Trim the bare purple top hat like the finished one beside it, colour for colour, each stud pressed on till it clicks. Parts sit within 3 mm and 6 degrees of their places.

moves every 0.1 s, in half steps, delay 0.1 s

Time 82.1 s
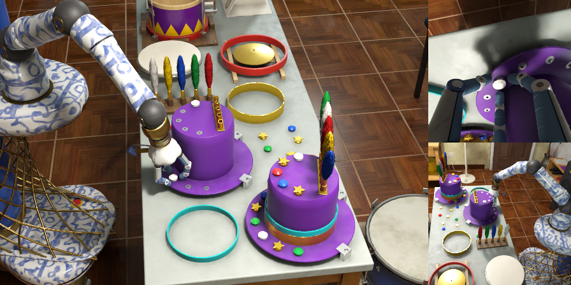C540 R467807581514598513554482582034t500476646i522513646m478513647e407699615

hold
Rt500498501i498499500m503498500
Ri493496500m505497500
Rt500498500i492495500
Ri496498500m505497500
Ri496498500m505497500
Rt500505498i493496496m507496496
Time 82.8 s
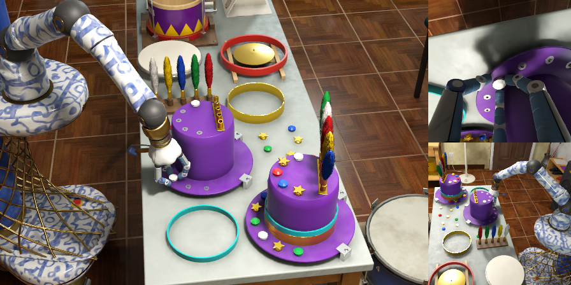C540 R467807581514598513554482582027t500475646i516509647m482510647e407699615

Rt500514494i482490489m517490489
Rt500523489i473485480m526485480
R500502500t500525487i471483478m528484479
Rt500525487i472483479m526484480
Rt500523489i476485483m520487487
Rm519487487
hold
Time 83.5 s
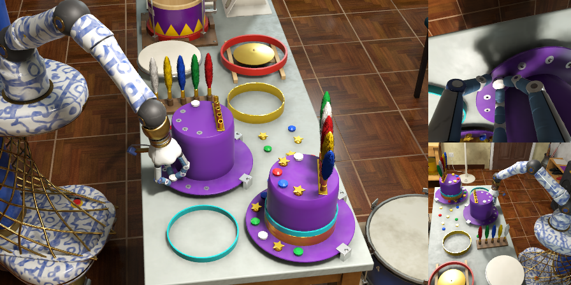C540 R467807581514598513554482582020t500476646i513508645m488508644e407699615

Ri477485483
hold
Rm519486488
hold
Ri477485484m518486488
Rt500519491i482487488m513489492
Rt500515494i488490493m508492496
Rt500503500i493496497m507496497
Rt500498501i498499499m503499499
hold
R499506498501508502500m502499499
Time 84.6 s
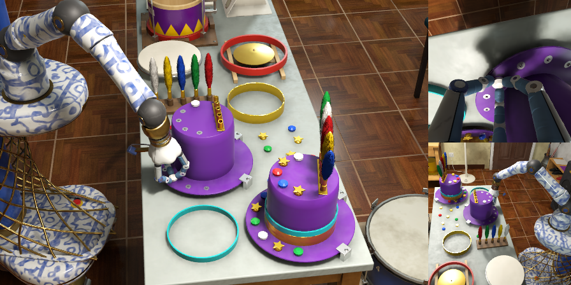C540 R467806581514598513554481582016t500480645i512507644m488507645e407699615

R500506500503516503500t500501500
R500506500503520503500
R499506498503522503500
R499506498501524504500
R499506498501524504500i497500500
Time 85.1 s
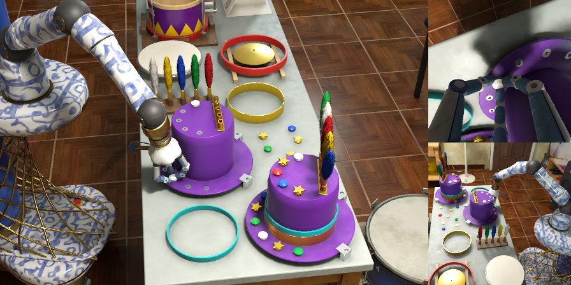C540 R467807581514598514566481572017t500480645i513506644m488509644e407699616

R500506500503522503500m501497499
R500506500503520503500i496501499m501496499
hold
Rm501495499
Ri496502500
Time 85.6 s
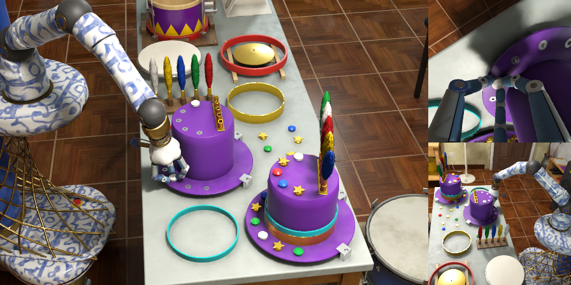C540 R467807581514598513577481561017t500480645i513505644m488509644e408699617

Rm500495499
R499506498501504502500
R499506498501510502500i496503499m500495499
R501506497503516501500m501494499
R501506497503512501500
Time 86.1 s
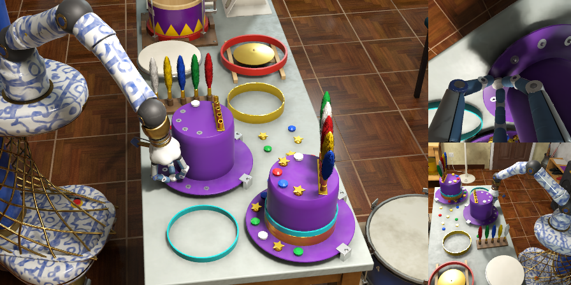C540 R467807581514598513579481558017t500480645i512506644m488509644e408699617

R499506498501506502500i497501500m500496500
R499504498t500501500i500498500m499499500
R499502498t500499500i502498500m499501500
Ri503499500m498501500
Rt500498500i503499500m497501501
Rt500497500i504500500m496501501
Rt500497500i505500501m495502501
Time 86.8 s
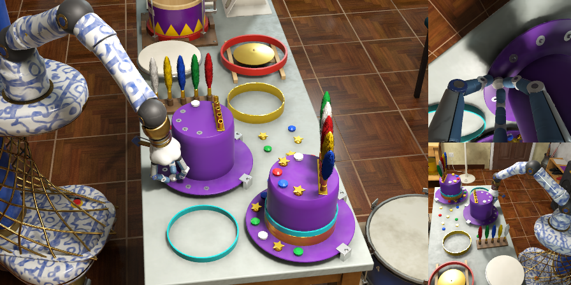C540 R467807581514598513582481555019t500478645i513508644m487510644e409699618

hold
R500498500t500498500i504501500
R500486500500496500500t500501500
R501474502499492498500t500500501i503502500m498501500
R501472502499486496500t500499501i504503502m496501501
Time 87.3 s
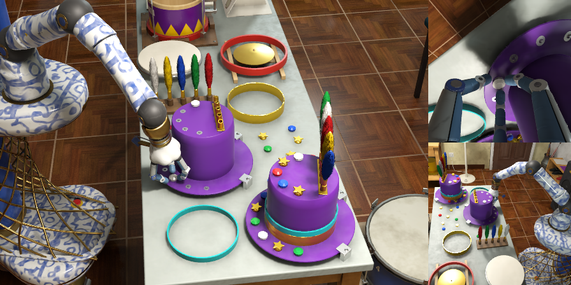C540 R467806581514598513581481555028t500475645i518509644m483512645e409699618

R501476504499482496500t500498501i504503502m496501501
R501486502499486498500i503503502m496501502
Ri502502501
hold
Rt500502500i498499500m502498500
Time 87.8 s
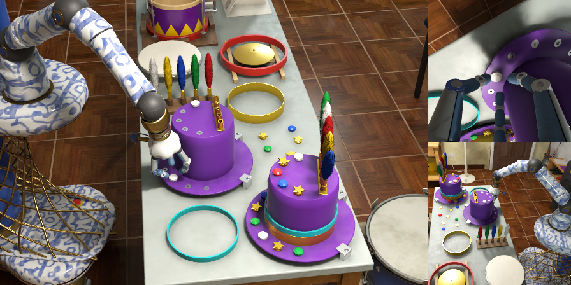C540 R467801581514598514574480564035t500474646i522512646m478513647e407696618

Rt500504500i496498500m504497500
Rt500504500m505497500
Rt500504500i496498500m504497500
Rt500504500i496498500m505497500
Rt500504500i496498500m505497500
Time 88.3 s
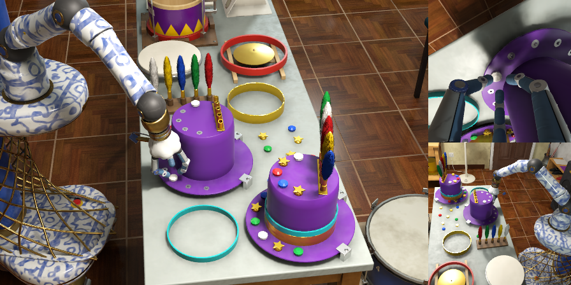C540 R467801581514598514574480564027t500478646i519511646m482511647e407696618

Rt500504500i496498500m505497500
Rt500504500i496498500m505497499
Rt500504500i496498500m505497499
Rt500504500i496498500m505497500
Rt500504500i496498500
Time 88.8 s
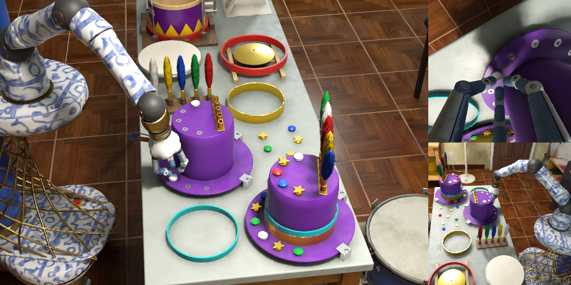C540 R467801581514598514574480564013t500485646i514508647m489506646e407696618

Rt500504500i496497500m504498500
Rt500504500i496497500m505497500
Rt500504500i496497500
Rt500504500i495498500
Rt500505500i495498499
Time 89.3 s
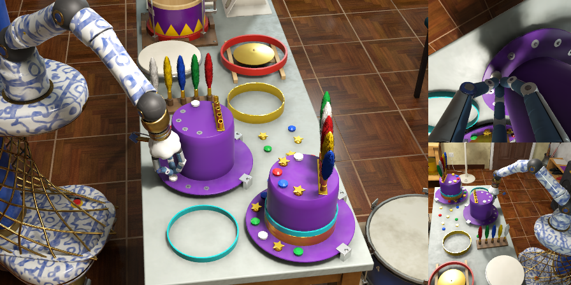C540 R467801581514598514574480564002t500490647i509504647m494503647e407696618

R500502500t500502500i497499499m503498499
R500508500t500504498i494496496m507496496
R500516500t500505497i493496496
R500520500
R500520500
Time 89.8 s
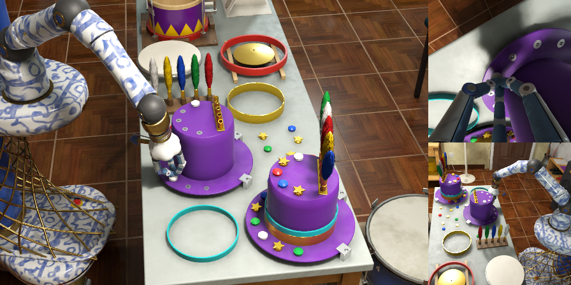C540 R467803581514598514574480564000t500492647i507504647m494503648e407697617

R501522502t500511494i484491490m516490489
R501528502t500508496i487492492m515491491
R501528504t500505498i491494495m510493495e511514502
hold
hold
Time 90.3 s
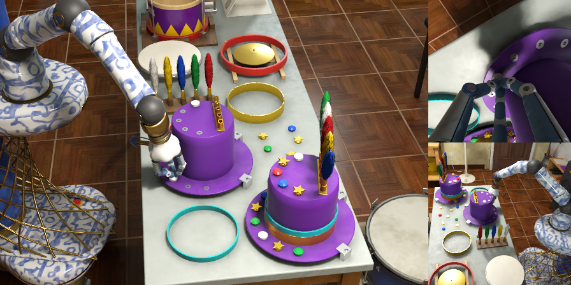C540 R467804581515598513574480564000t500494645i506504647m495504647e408698617

hold
R501508504i491494495
R499486503
R489460500501500502500m511493494
R475440503m509494494
R457450533499504503500t500500499i497498497m503498496
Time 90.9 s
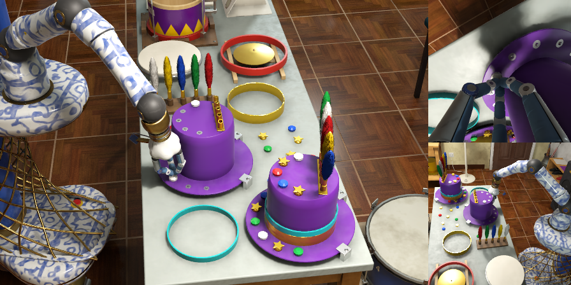C540 R466800581514598514574480564000t500493647i507503647m495503648e407695619

R442470569498508505500t500489500i508505499m491505498
R438484592496510508500t500482500i515509499m484509499
R444494600495510508500t500483500i515509500m484509500
R458504604495510510500m488507501
R474512608497512510500
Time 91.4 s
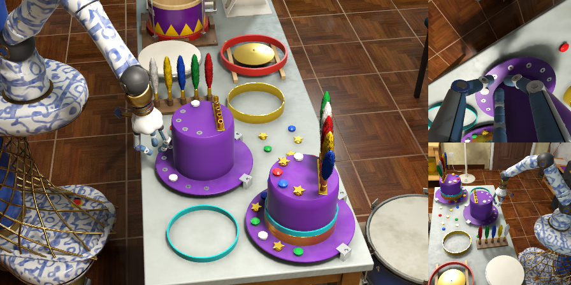C540 R453793598511599510579485559026t500477647i518510646m483510646e397679632

R502520608497512510500
R525520606495512508500i501501500
R542518606495512508500
R546516605495512508500e536518572
R544518601495512508500e536524572
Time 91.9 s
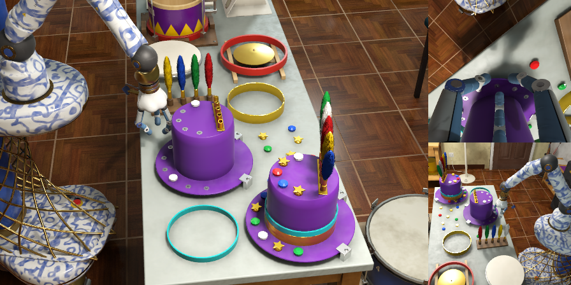C540 R453796624505600505586493551037t500474646i523513647m477513647e401676649

R541524591496512506500e535528564
R528530564497508503500
R515532535498504501500
R507522512500502500500
hold
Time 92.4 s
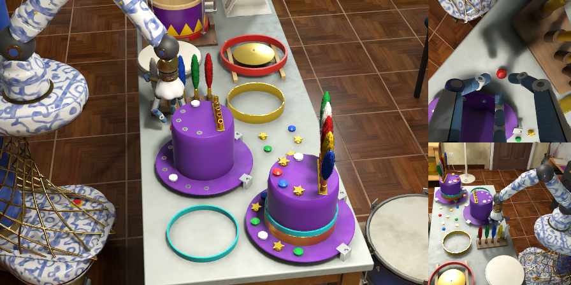C540 R463804646500600500590500543037t500474646i523513647m477513647e409683663

R500500500
hold
R500500500
R501512502
R501524502
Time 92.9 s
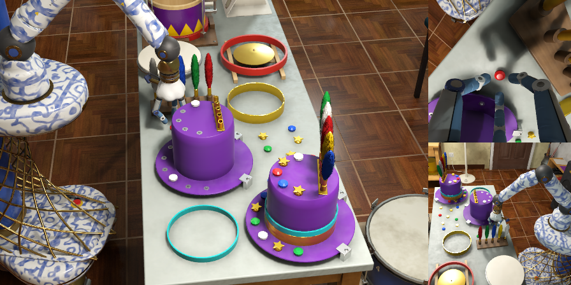C540 R463805646500600500590500543037t500474646i523513647m477513647e410684663

R501530502
R500532500500502500500
R500528500
R500524500
R500512500
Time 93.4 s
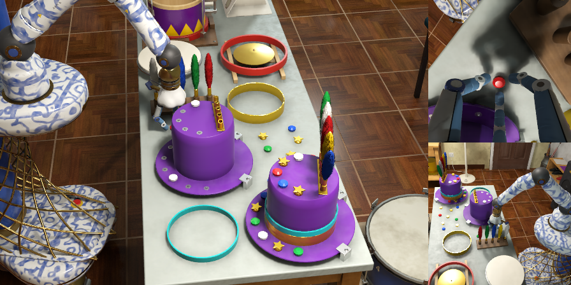C540 R464812647500600500591500542037t500474646i523513647m477513647e414688663

hold
hold
Rt500502500i498499500m502499500
Rt500508500i493496500m507496500
Rt500505500i497498500m503498500
Rt500504499i494497498m506497498
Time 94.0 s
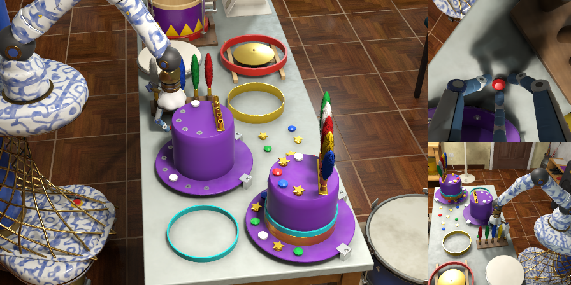C540 R464813647500600500591500542030t500478646i520512647m480512647e414688662

Rt500507498i490494496m510494496
Rt500508497i489493495m512493495
hold
Ri492496496m508495496
hold
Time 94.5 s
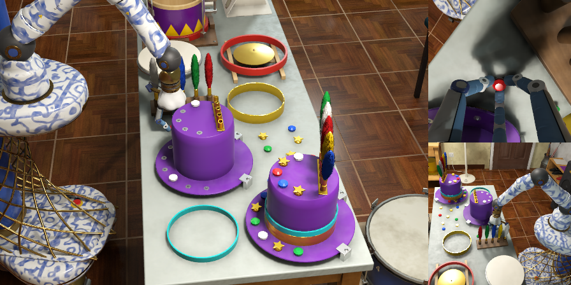C540 R464814647500600500591500542020t500481646i516508645m485509645e414688662

Ri491497496
hold
R500498500
R500482500
R499462498500498500500
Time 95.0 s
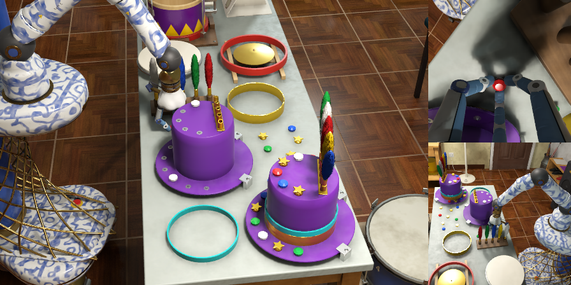C540 R464814647500600500591500542020t500481646i516509645m485509645e414688662

R501438491500494500500
R502424482500488500500
R503414469500480500500
R504410460500474500500
R506408453500470500500
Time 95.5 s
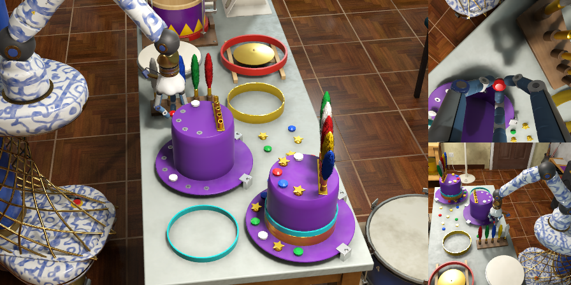C540 R464795642500600500585500552020t500481646i516509645m485509645e406680660

R509410450500468500500
R509414445500466500500
R510418441500466500500
R514424435500466500500
R518432429498468501500
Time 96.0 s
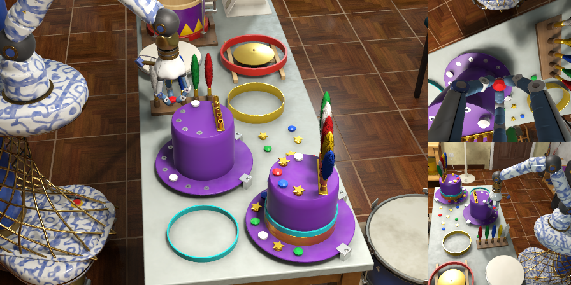C540 R466772628501600500566499575020t500481646i516509645m485509645e398674653

R523450419498470501500
R526464411500472500500e526526462
R519470409500478500500
R513472420500484500500
R504494447
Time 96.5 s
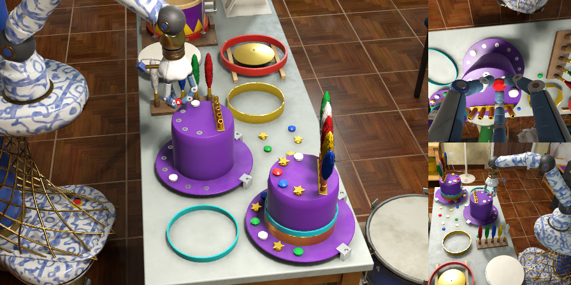C540 R472760606500600500546500589020t500481646i516509645m485509645e401678643

R501518474
R501520491
R499508498497498499500
hold
R501498502500500500500
